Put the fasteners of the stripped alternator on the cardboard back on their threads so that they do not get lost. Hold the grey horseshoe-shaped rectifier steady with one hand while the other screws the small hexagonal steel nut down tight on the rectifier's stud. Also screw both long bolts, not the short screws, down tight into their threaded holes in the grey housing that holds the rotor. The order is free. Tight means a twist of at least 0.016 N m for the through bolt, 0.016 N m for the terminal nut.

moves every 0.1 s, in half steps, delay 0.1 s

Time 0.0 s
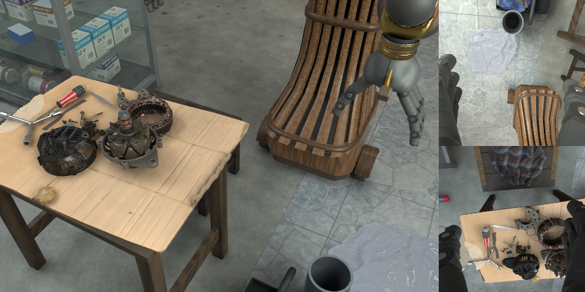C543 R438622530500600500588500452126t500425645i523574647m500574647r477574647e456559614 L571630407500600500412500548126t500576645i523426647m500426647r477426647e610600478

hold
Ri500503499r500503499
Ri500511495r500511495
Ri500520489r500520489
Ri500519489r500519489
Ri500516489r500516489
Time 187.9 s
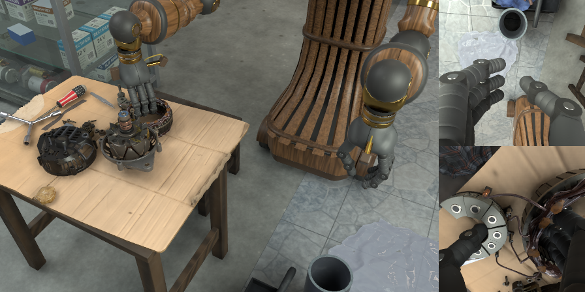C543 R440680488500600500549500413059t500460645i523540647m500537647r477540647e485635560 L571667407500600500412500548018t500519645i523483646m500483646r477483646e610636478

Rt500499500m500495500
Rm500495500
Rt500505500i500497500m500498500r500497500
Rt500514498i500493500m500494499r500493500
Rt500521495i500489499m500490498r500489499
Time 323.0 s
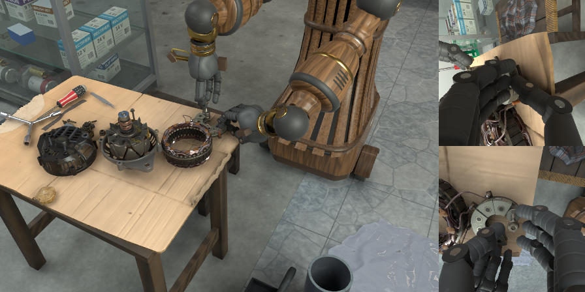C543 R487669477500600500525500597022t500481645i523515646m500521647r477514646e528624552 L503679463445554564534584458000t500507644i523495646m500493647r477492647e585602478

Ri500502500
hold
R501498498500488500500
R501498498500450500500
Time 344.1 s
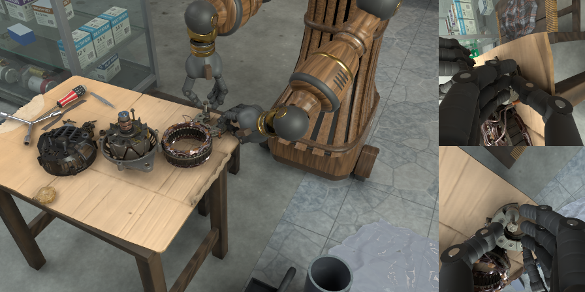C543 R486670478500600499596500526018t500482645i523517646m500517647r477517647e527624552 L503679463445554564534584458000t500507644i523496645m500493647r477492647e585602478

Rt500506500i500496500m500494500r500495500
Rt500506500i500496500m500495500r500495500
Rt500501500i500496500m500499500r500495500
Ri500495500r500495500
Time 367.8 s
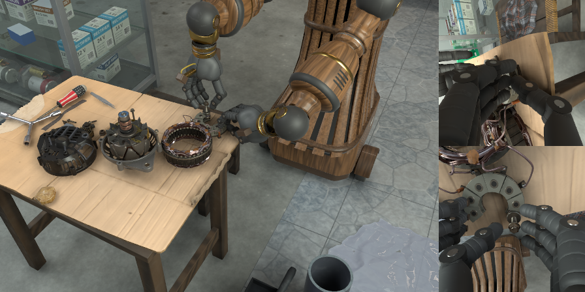C543 R487671478500600500413500550022t500480645i523519646m500519647r477519647e528624552 L503679463445554564534584458000t500507645i523496645m500493648r477492647e585602478

R499500502500402500500
R499500502500402500500
R499500502500402500500
R499500502502402501500
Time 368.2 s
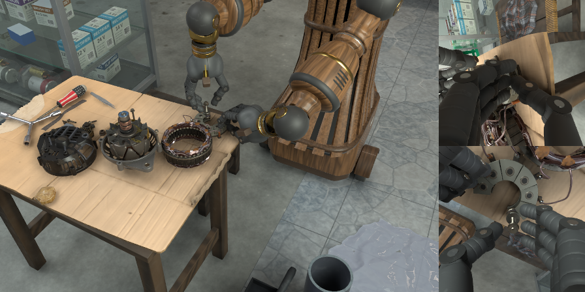C543 R487671478500600500403500477022t500480645i523519647m500519647r477519647e528624553 L503679463445554564534584458000t500507645i523496645m500493648r477492647e585602478

R499500502502402501500
R499498502500402500500
R499498502500402500500
R499500502500402500500
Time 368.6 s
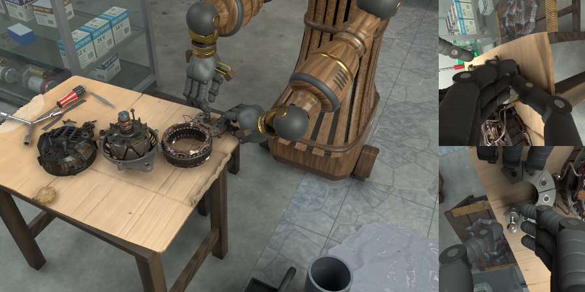C543 R487670478500600500445500416022t500480645i523519646m500519647r477519647e528624553 L503679463445554564534584458000t500507645i523496645m500493648r477492647e585602478

R498500499500402500500
R498500499500402500500
R498500499500400500500
R497500501500400500500
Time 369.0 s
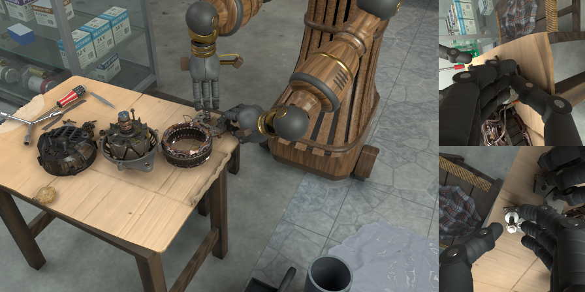C543 R487671478500600500518500402022t500480645i523519647m500519647r477519647e528624553 L503679463445554564534584458000t500507645i523496645m500493648r477492647e585602478

R498498499502402501500
R498498499502402501500
R498500499500402500500
R498500499500402500500
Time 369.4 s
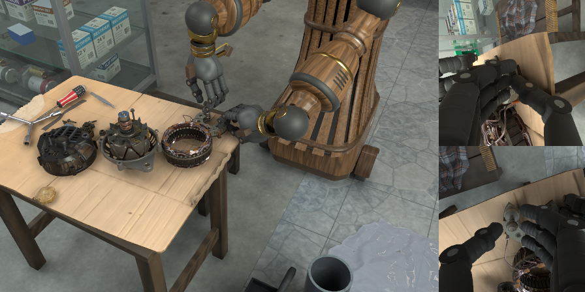C543 R487670478500600500581500441022t500480645i523519647m500519647r477519647e528624553 L503679463445554564534584458000t500507645i523496645m500493648r477492647e585602478

R501500498500402500500
R501500498500402500500
R501500498500428500500
R500498500500468500500
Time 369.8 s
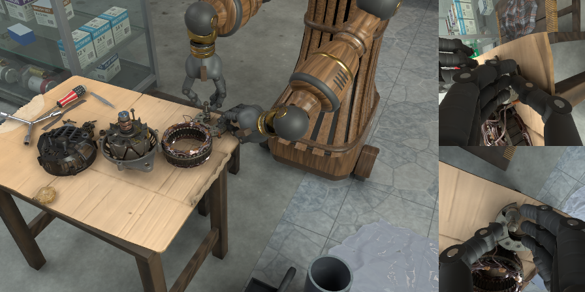C543 R487671478500600500599500513022t500480645i523519647m500519647r477519647e527624552 L503679463445554564534584458000t500507645i523496645m500493648r477492647e585602478

hold
R500500500
Ri500499500m500498500r500499500
Rt500504500i500495500m500494500r500495500
hold
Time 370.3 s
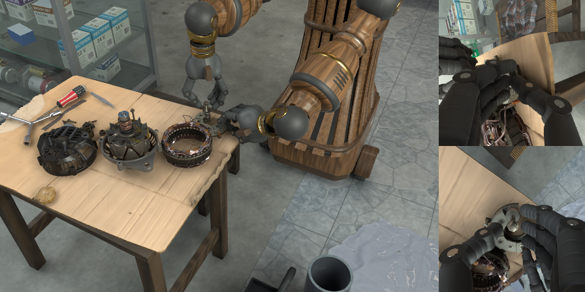C543 R487671478500600500596500527021t500480645i523519647m500519647r477519647e527624552 L503679463445554564534584458000t500507645i523496645m500493648r477492647e585602478

Rt500504500i500495500m500494500r500495500
Rt500504500i500495500m500499499r500495500
Rt500504500i500495500m500499499r500495500
Rt500504500i500495500r500495500
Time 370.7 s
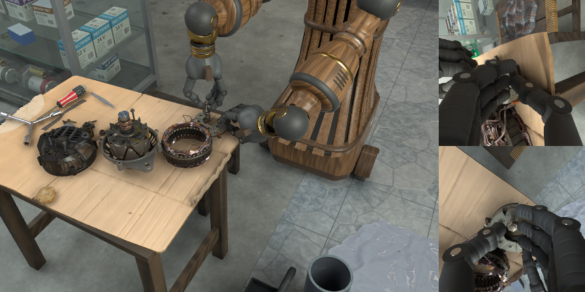C543 R487670478500600500596500527013t500484645i523513647m500514647r477513647e527624552 L503679463445554564534584458000t500507645i523496645m500493648r477492647e585602478

Rt500504500i500495500r500495500
Rt500499500i500495500r500495500
Rt500501499i500500499m500498499r500499499
Rt500504498i500499499m500496499r500499499
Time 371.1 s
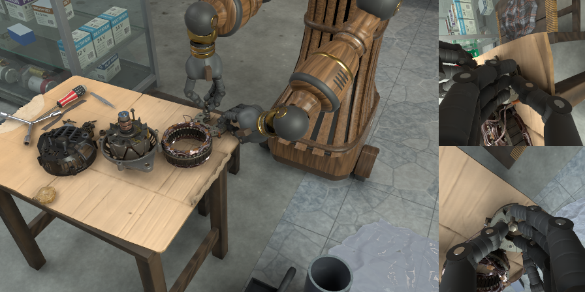C543 R487671478500600500596500527011t500486645i523506647m500515647r477506647e527624552 L503679463445554564534584458000t500507645i523496645m500493648r477492647e585602478

Rt500508497i500498498m500495498r500498498
Rt500508497
R500500500500526500500m500495498
R499500502500568500500i500499500m500494498
R499498502500592500500m500493498
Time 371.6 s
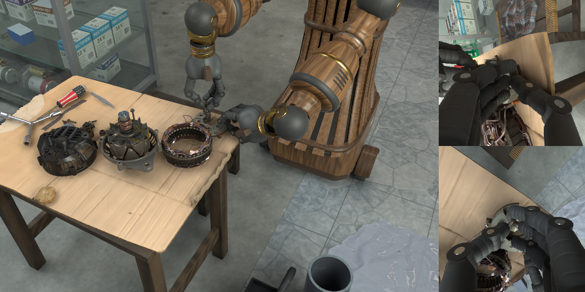C543 R486671478500600500598500519008t500489644i523505645m500515647r477505645e527624552 L503679463445554564534584458000t500507645i523496645m500493648r477492647e585602478

R502498501500598500500t500505498
R502500501500598500500
R502500501500598500500
R502500501500598500500
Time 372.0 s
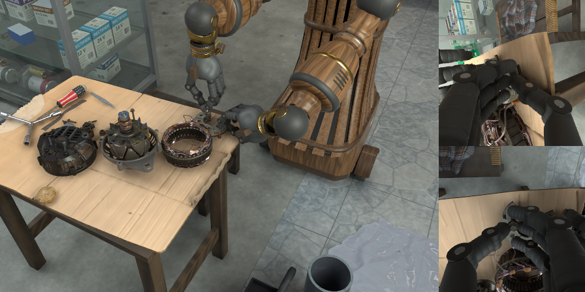C543 R486671478500600500586500448008t500489644i523504645m500515647r477505645e527624553 L503679463445554564534584458000t500507645i523496645m500493648r477492647e586602478

R502500501500598500500t500506498 Lt500497498i500501500m500505498r500505498
R502500501500598500500
R503500499500598500500
R501500498498598499500r500499500
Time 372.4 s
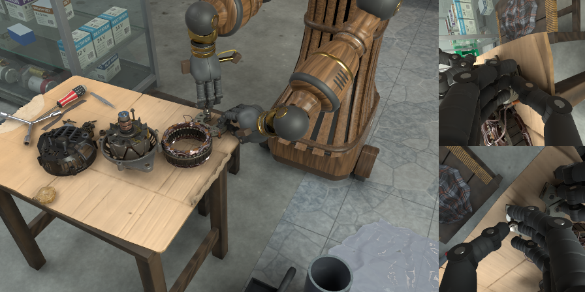C543 R487671479500600500527500404008t500488644i523504645m500514647r477505645e528624553 L503679463445554564534584458000t500507644i523497645m500493647r477492647e586602478

R501500498498600499500 Lt500497499
R503500499500600500500
R503500499500598500500
R501500498500598500500
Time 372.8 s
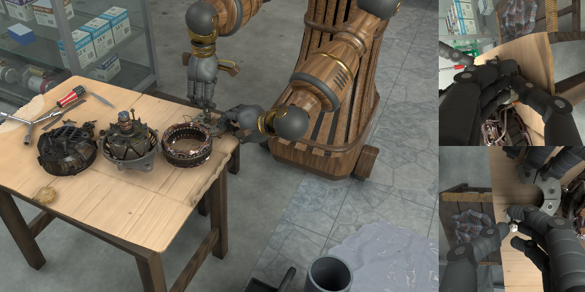C543 R487671479500600500453500412008t500488644i523504645m500514647r477504645e528624553 L503679463445554564534584458000t500507644i523497645m500493647r477493647e586602478

R501500498500598500500i500499500m500493498
R502500497500598500500
R500500496500598500500
R499500497500598500500
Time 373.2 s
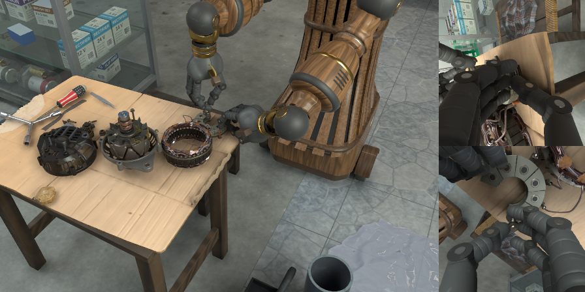C543 R487671478500600500405500468008t500489644i523504645m500514647r477504645e528624553 L503679463445554564534584458000t500507644i523497645m500493647r477493647e586602478

R499500497500598500500
R499500497500598500500
R498500499500598500500
R498500499500598500500
